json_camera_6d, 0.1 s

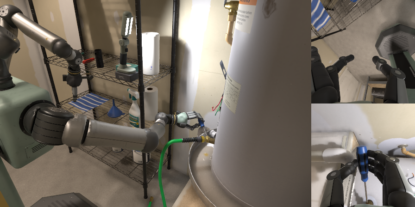R 263 108 1196, 98 8 16, 15 -90 -41, 18, tips 0 -19 144, 23 16 146, 0 17 146, -23 17 146. L -446 -45 1104, -25 74 62, 35 67 -66, 45, tips 0 33 145, 23 -103 129, 0 -30 146, -23 -101 131. Camera 1355, 0 -88 -48
{"right": {"position": [0.263, 0.108, 1.196], "rotation": [-0.113, -0.427, 0.897, 0.145, -0.900, -0.410], "gripper": 0.018, "thumb": [0.000, -0.019, 0.144], "index": [0.023, 0.016, 0.146], "middle": [0.000, 0.017, 0.146], "ring": [-0.023, 0.017, 0.146]}, "left": {"position": [-0.446, -0.045, 1.104], "rotation": [0.901, -0.054, 0.431, 0.354, 0.666, -0.656], "gripper": 0.045, "thumb": [0.000, 0.033, 0.145], "index": [0.023, -0.103, 0.129], "middle": [0.000, -0.030, 0.146], "ring": [-0.023, -0.101, 0.131]}}

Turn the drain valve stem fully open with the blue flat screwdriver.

{"right": {"position": [0.263, 0.110, 1.192], "rotation": [-0.113, -0.426, 0.898, 0.147, -0.901, -0.409], "gripper": 0.003, "thumb": [0.000, 0.010, 0.129], "index": [0.023, 0.001, 0.140], "middle": [0.000, 0.001, 0.140], "ring": [-0.023, 0.001, 0.140]}, "left": {"position": [-0.447, -0.045, 1.104], "rotation": [0.900, -0.053, 0.432, 0.354, 0.666, -0.656], "gripper": 0.045, "thumb": [0.000, 0.033, 0.145], "index": [0.023, -0.102, 0.130], "middle": [0.000, -0.030, 0.146], "ring": [-0.023, -0.104, 0.128]}}
